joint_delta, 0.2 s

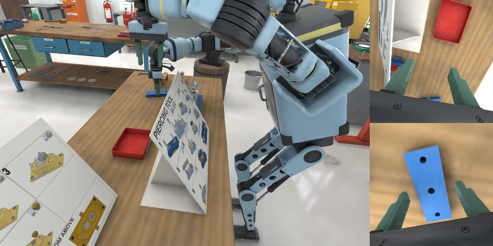R joints 106 19 -91 55 -95 83 17, 639 -169 871, 0 0 -100, -34 94 0, 74. L joints 147 31 -110 75 -62 96 -49, 560 220 1161, -1 0 -100, 100 1 -1, 57. Torso joints 432. Base. Camera 372 885 1380, 7 -83 -56, -99 -12 5

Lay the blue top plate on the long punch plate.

R487497497493494485497500 B500500500
